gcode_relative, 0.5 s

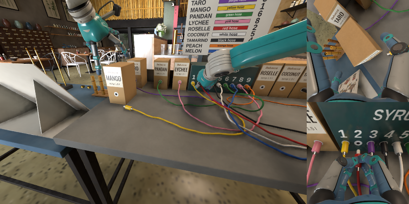R 671 -346 70, 78 -27 -56, -61 -53 -59, 6, tips 0 -2 120, 6 0 121, 0 17 122, -16 0 121. L 636 76 217, 59 -26 -76, -40 -91 0, 112, tips 0 63 123, 96 0 109, 0 -63 123, -96 0 109. Base. Head -9 28. Camera 167 -14 247, 88 -14 -46, -15 -99 0

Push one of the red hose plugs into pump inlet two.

T1 G91 G1 X5.2 Y-2.8 Z-5.3 A0.0 B0.0 C0.0 S0.0
T1 M100 (middle) -2.0 1.0 1.0
T1 M100 (ring) 1.0 -2.0 -2.0
T2 G91 G1 X0.0 Y0.0 Z0.0 A0.0 B0.0 C0.0 S112.2
